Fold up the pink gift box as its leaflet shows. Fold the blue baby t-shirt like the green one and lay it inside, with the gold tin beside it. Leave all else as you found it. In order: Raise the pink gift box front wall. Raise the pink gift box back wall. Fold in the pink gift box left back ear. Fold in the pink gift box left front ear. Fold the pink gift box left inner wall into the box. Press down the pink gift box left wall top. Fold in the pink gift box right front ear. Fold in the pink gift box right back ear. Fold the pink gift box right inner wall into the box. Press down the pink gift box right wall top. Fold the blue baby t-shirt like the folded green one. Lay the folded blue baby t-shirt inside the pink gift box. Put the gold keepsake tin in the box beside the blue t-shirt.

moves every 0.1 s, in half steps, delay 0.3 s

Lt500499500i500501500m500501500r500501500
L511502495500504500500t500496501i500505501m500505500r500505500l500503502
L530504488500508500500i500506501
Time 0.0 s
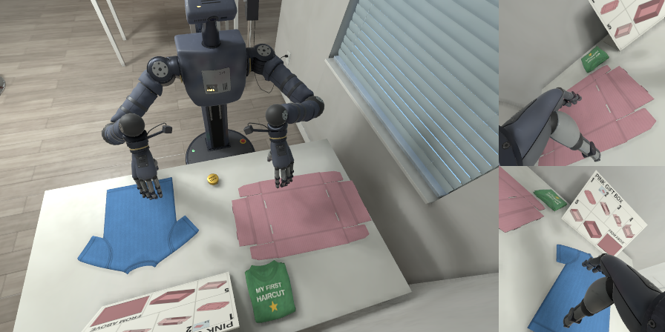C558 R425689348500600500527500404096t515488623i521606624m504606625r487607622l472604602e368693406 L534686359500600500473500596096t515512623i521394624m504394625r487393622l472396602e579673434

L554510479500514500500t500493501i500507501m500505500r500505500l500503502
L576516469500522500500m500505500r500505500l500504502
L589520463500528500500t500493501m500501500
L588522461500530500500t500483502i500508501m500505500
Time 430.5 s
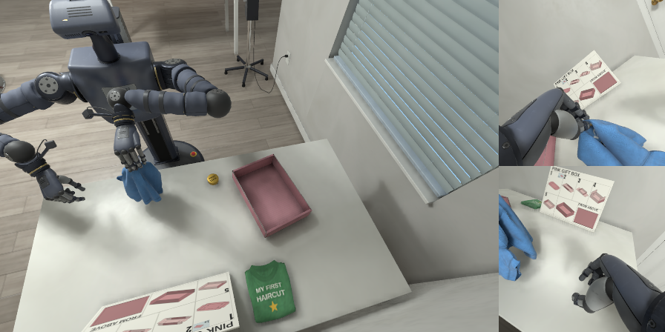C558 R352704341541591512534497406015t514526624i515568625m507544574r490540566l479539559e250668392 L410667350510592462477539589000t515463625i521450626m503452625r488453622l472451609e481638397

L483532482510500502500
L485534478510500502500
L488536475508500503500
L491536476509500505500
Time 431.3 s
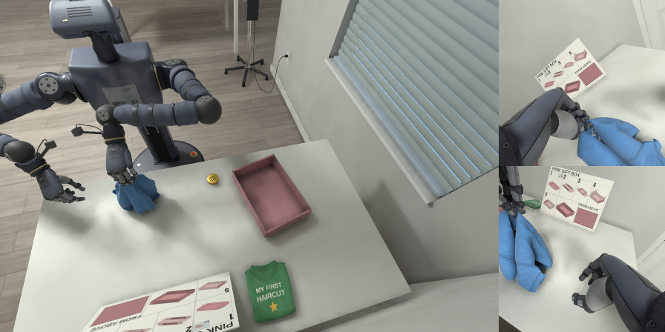C558 R352703341541591512534497406015t514526624i515568625m507544574r490540566l479539559e250668392 L401681342505597478476522594000t515463625i521450626m503452625r488453622l472451609e473640391

L507530472512500503500e499510498
L508528470512500503500e498514496
L507526468511500504500e497526495
L507530468511500504500e497530495
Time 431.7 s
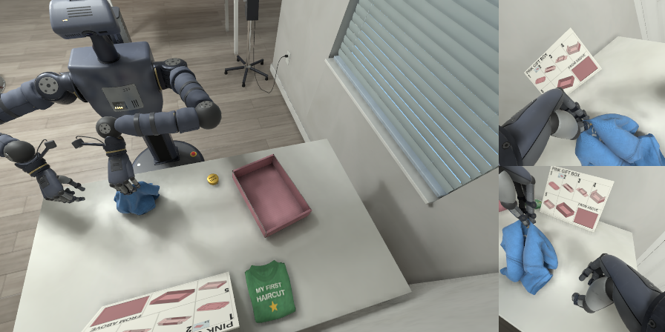C558 R352704341541591512534497406015t514526624i515568625m507544574r490540566l479539559e250668392 L402688337503599487475514596000t515463625i521450626m503452625r488453622l472451609e472645390

L509530467512500503500e492524493
L509528467512500503500
L510526469511500504500
L510528469511500504500
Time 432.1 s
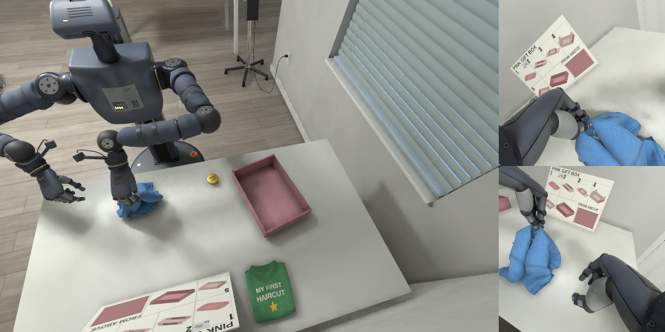C558 R352704341541591512534497406015t514526624i515568625m507544574r490540566l479539559e250668392 L403694331501600494475506597000t515463625i521450626m503452625r488453622l472451609e472649389

L508526470510500502500
L509526472510500502500
L509526472508500503500
L509524472508500503500
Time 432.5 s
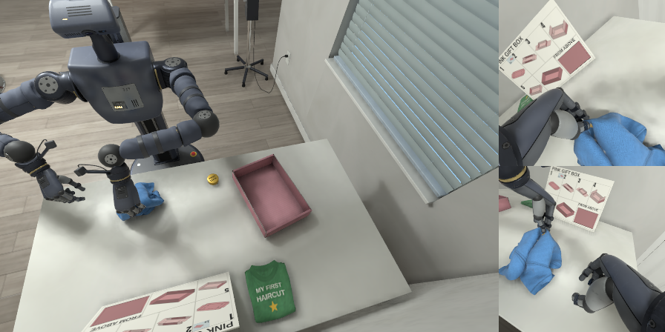C558 R352704341541591512534497406015t514526624i515568625m507544574r490540566l479539559e250667392 L405700324499600505475495597000t515463625i521450626m503452625r488453622l472451609e470653387

L507524472508500503500
L510524473508500503500
L510524473508500503500
L509524472507500501500
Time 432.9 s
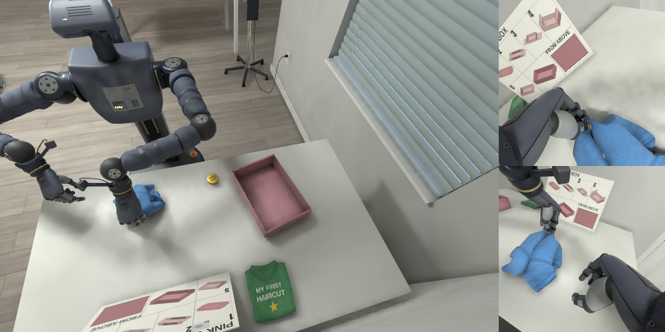C558 R352703341541591512534497406015t514526624i515568625m507544574r490540566l479539559e250667392 L406705318497599511475489596000t515463625i521450626m503452625r488453622l472451609e467656386

L507524472507500501500
L507522472508500503500
L508522474508500503500
L511522475507500501500
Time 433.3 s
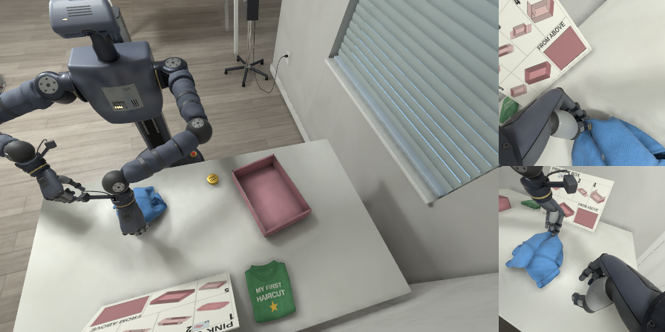C558 R352703341541591512534497406015t514526624i515568625m507544574r490540566l479539559e250667392 L408711312496598518476482595000t515463625i521450626m503452625r488453622l472451609e464659384

L506516480505500502500
L504510485503500501500
L501504493503500501500
L502502499
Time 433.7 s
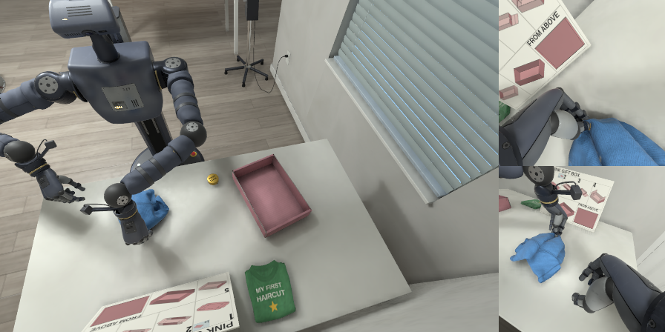C558 R352703341541591512534497406015t514526624i515568625m507544574r490540566l479539559e250667392 L410716307494597524476475594000t515463625i521450626m503452625r488453622l472451609e459662382

hold
hold
hold
hold
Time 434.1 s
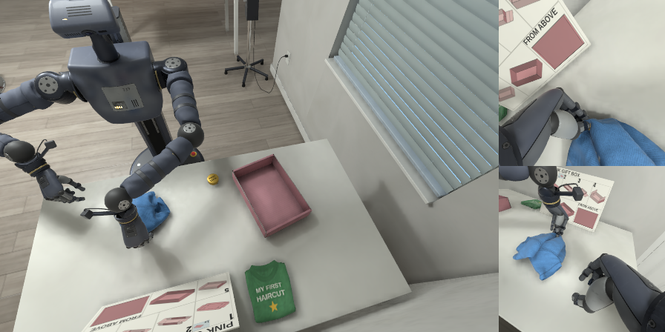C558 R352703341541591512534497406015t514526624i515568625m507544574r490540566l479539559e250667392 L410717305493596526477474594000t515463625i521450626m503452625r488453622l472451609e456663382

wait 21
Lm501508496
Lt503476489i499513494m501503497r499496500l500496500
Lt501493496i500498499m501492499r499489501l499490501
Lt500508499i500486500m500484500r500485500l500481500
Lt500513500i499484500m500486500r500484500l501484500
Lt500515501i499484499m500486500r501489499
Lt500507501i500493500m500493501r500493500l501495499
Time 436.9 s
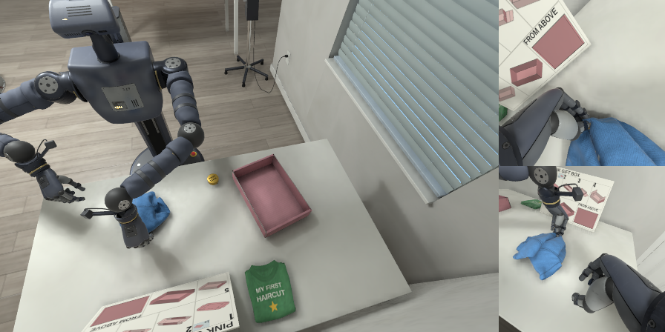C558 R352703341541591512534497406015t514526624i515568625m507544574r490540566l479539559e250667392 L410717305493597525476474594000t515461623i522447626m504448625r487447622l471445610e456663382

Li500499500
hold
Lt500499500m500501500
hold
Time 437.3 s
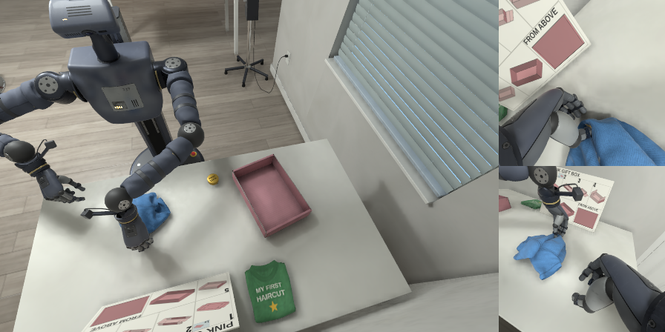C558 R352703341541591512534497406015t514526624i515568625m507544574r490540566l479539559e250667392 L410717305493596525476474594028t515475624i521431625m504432625r487433622l473431609e456663382

hold
L502484495
L503466492
L506448493e499466498
L507440497497500499500
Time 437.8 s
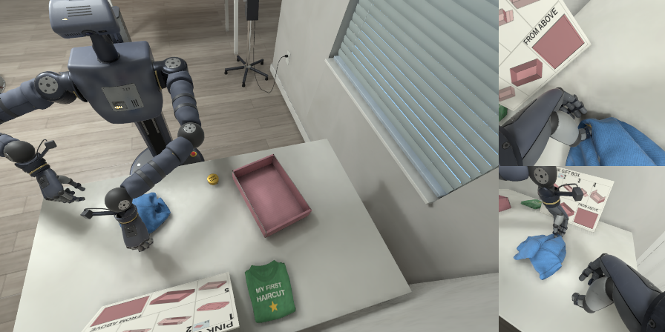C558 R352703341541591512534497406015t514526624i515568625m507544574r490540566l479539559e250667392 L410717305493596525476474594026t515474624i521432626m504433626r487432622l473430609e456663382

L517442512492506502500
L523450531486514504500
L535460552485516505500
L541466565485518505500
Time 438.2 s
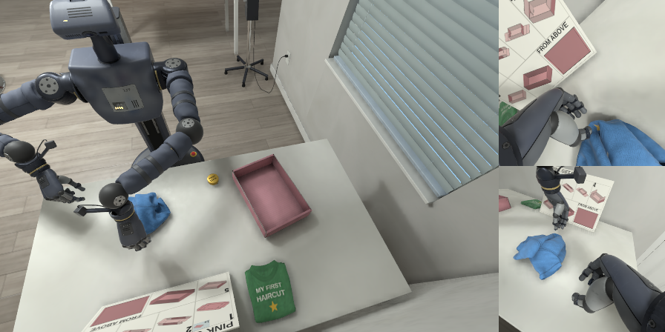C558 R352703341541591512534497406015t514526624i515568625m507544574r490540566l479539559e250668392 L411706304494597524477475594026t515474624i521432626m504433626r487432622l473430609e456657381

L544478570485516505500
L541488569486516504500
L541496565491514504500
L539502561494512505500e567506564
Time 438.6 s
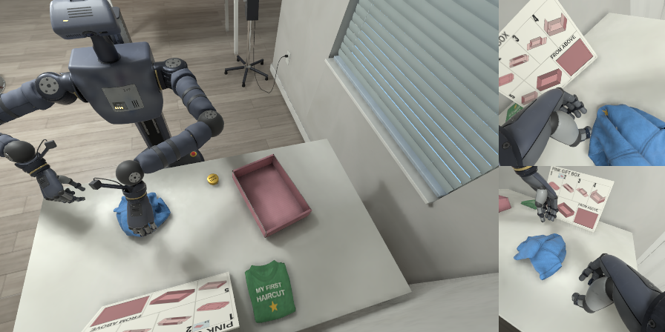C558 R353703341541591512534497406015t514526624i515568625m507544574r490540566l479539559e250668392 L419698315493599513489486598026t515474624i521433626m504433626r487432622l473430609e474655389

L539502561494512507500
L540502563494512507500
L541504565494512507500
L541506565494512507500
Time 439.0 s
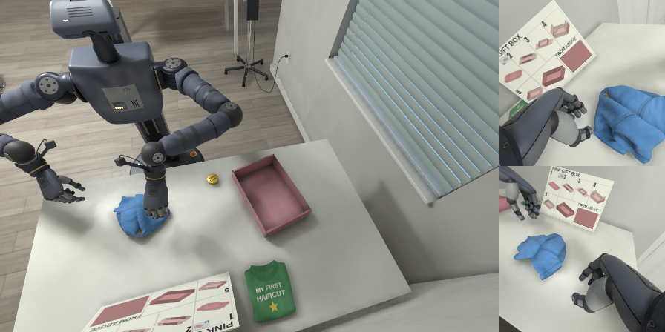C558 R352703341541591512534497406015t514526624i515568625m507544574r490540566l479539559e250668392 L428697328490599506499494600026t515474624i521433626m504433626r487432622l473430609e491657403

L541508565494512507500
L538508562494512505500
L530508550495510504500
L520506533497506504500
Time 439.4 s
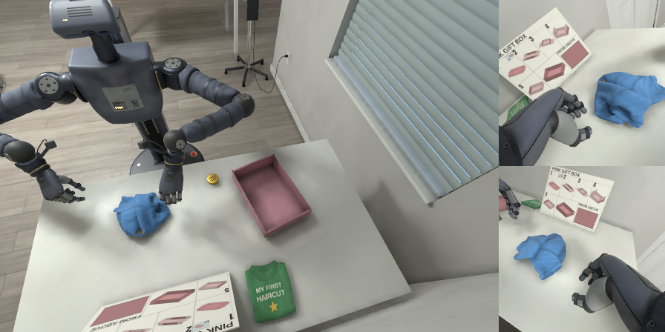C558 R352704341541591512534497406015t514526624i515568625m507544574r490540566l479539559e250668392 L437698342485599502509499600026t515474624i521433626m504433626r487432622l473430609e503660419

L509504515
hold
L500500500
hold
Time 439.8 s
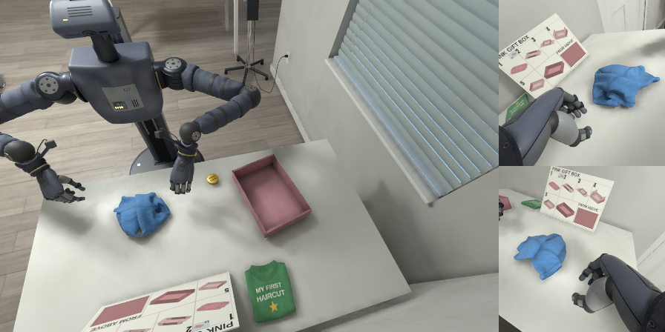C558 R352703341541591512534497406015t514526624i515568625m507544574r490540566l479539559e250668392 L442699351482598500514503599026t515474624i521433626m504433626r487432622l473430609e509662434

hold
Lt500504501i500495501m500504497r500501499
Lt500515502i498482502m501516486r501512493l501506499
Lt500529501i496470500m502523468r502523476l505521489
Lt500532498i495469497m502519456r503526457l507531471
Lt500524496i496479496m501507465r503515454l505524461
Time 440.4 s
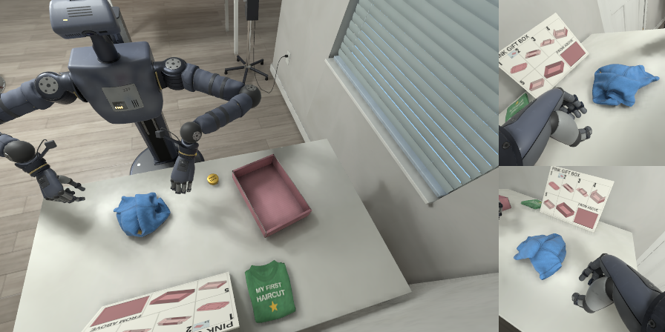C558 R352703341541591512534497406015t514526624i515568625m507544574r490540566l479539559e250668392 L443699351482598500514503599027t515474625i521432626m504434625r487432622l473430609e510662434

Lm501501482r502504472l502510464
Lm500499494r500500490
Lr499500498l500499492
Lt500501500r499500497l500499497
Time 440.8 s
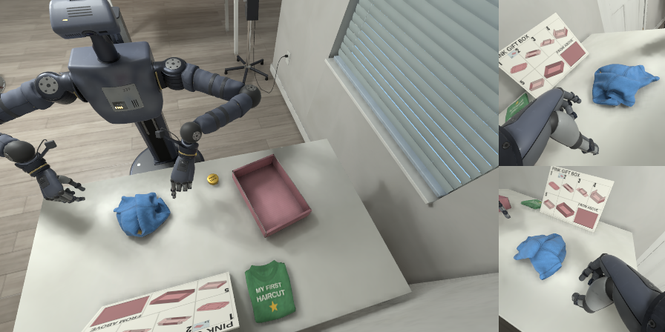C558 R352703341541591512534497406015t514526624i515568625m507544574r490540566l479539559e250668392 L443699351482598500514503599065t515507624i516397625m506457581r491461579l479461581e510662434

L496500502t500487502i499507502
L489500501496498500500t500482502i499512502
L478502501490494498500i500513501
L467504504485490496500t500489500i500512500
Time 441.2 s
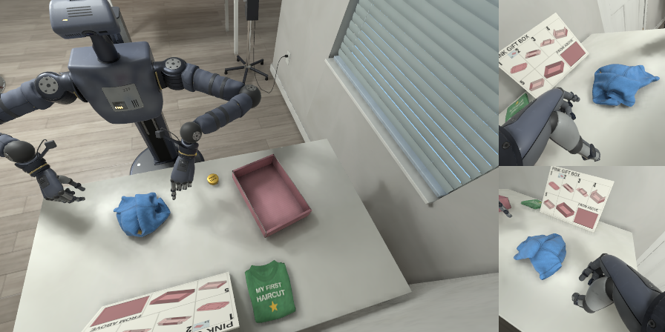C558 R352703341541591512534497406015t514526624i515568625m507544574r490540566l479539559e250668392 L442699351482598500514503599072t515512623i515394624m506456575r490460568l479461561e510662434

L458504504482488495500t500489500i500510500
L455506503480488496500t500487500i500512500e490506474
L455508503480488496500t500488500i500512500e484512466
L455508503480488496500t500491500i500511500
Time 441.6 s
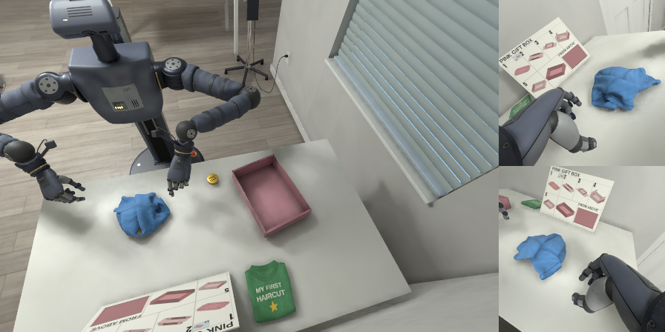C558 R352703341541591512534497406015t514526624i515568625m507544574r490540566l479539559e250668392 L438700352484598493510509599047t515494625i515409625m506456575r490460566l478461560e509663433

L453510502483488497500t500492500i500512500
L452508500482488495500t501497499i501506499m500500499r500499499l501500499
L452510500482488495500t500500499i500503500m501500500l501500500
L453510502482488495500t500496499i500505499
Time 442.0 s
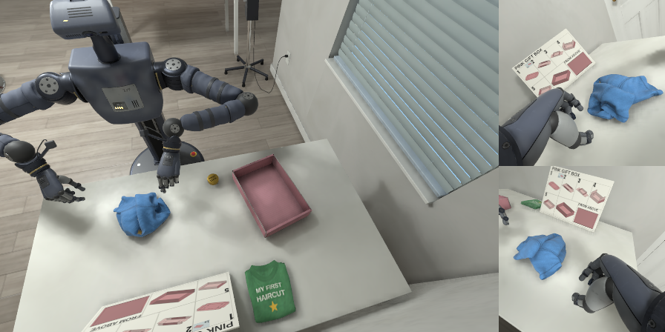C558 R352704341541591512534497406015t514526624i515568625m507544574r490540566l479539559e250668392 L429701352488597478502523597026t515480625i515423626m506456575r490460566l478461560e506666426

L452512500481488493500t501485497i501516497m500500498r500500498l500500498
L452514500483488492500t500500501i500501500m499500500r500500501l500500501e442528437
L449516499485488492500t501492498i501508498m500500499r500500499l500500499
L449516499485488492500t499506502i499493502m500500501r500500501l500500501
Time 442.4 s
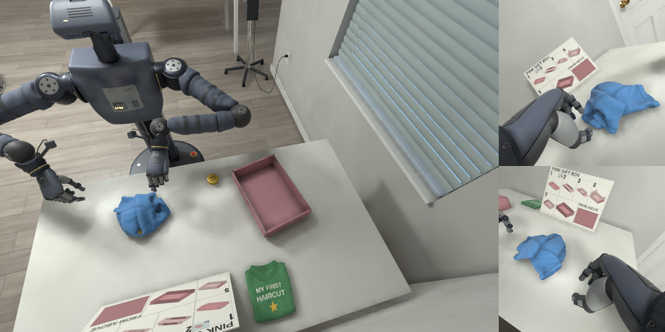C558 R352703341541591512534497406015t514526624i515568625m507544574r490540566l479539559e250668392 L420703352493594466495534594019t515477624i515429625m506456574r490460566l479461559e499673415

L451518499483488492500i499495501m500500501
L451520499483488492500t499506501
L455518499486490493500e433524461
L467514500491492495500e449514471
